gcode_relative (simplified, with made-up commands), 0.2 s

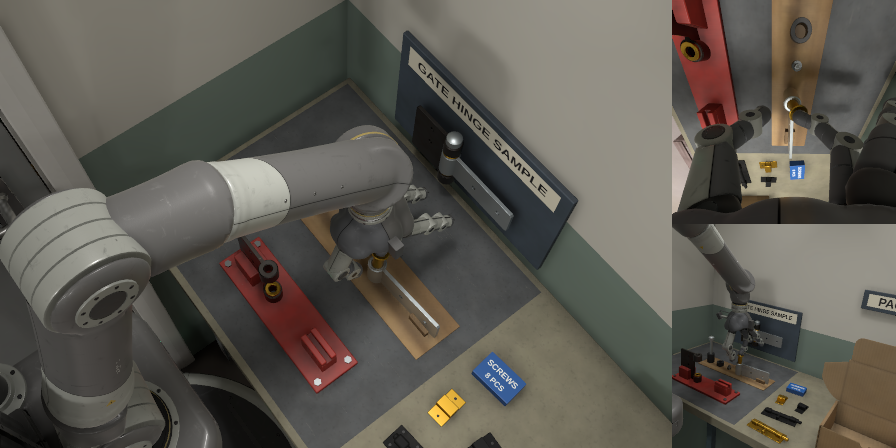R 489 0 101, 3 0 -100, 100 -1 3, 28, tips 0 -30 176, 30 125 157, 0 22 173, -30 125 156. Camera 157 -364 1227, 26 35 -90, 79 -61 -1

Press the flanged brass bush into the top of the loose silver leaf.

G91 G1 X0.3 Y-0.2 Z-9.2 A0.0 B0.0 C0.0 S36.2
M100 (middle) 0.0 1.7 1.9
